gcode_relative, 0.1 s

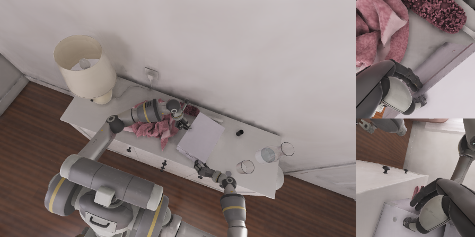R 547 -343 56, 71 41 -58, -51 86 0, 22, tips 13 21 105, 17 55 105, 4 56 105, -11 61 102, -23 61 92. L 706 -207 127, -23 -88 -42, -10 -40 91, 15, tips 13 -26 104, 20 -53 105, 6 -55 105, -8 -34 50, -18 -33 45. Camera 321 -141 1114, 39 1 -92, 32 -94 13

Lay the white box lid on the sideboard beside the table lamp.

T1 G91 G1 X0.0 Y0.0 Z0.0 A0.0 B0.0 C0.0 S19.5
T1 M100 (thumb) -0.9 0.5 -0.8
T2 G91 G1 X-0.2 Y-0.1 Z5.2 A0.0 B0.0 C0.0 S0.1
T2 M100 (ring) 0.1 -0.9 -1.6
T2 M100 (little) -0.2 -1.0 -0.5
